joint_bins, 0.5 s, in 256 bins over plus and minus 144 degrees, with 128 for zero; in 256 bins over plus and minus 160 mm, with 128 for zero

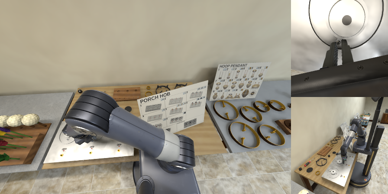R joints -74 54 78 0 48 41, 204 487 80, 0 -1 -100, 54 -84 1, 12. Torso joints 582. Base. Camera 13 149 778, 59 -5 -81, -9 -100 0

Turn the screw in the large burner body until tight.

128 128 127 128 128 160 18 128 128 128 128
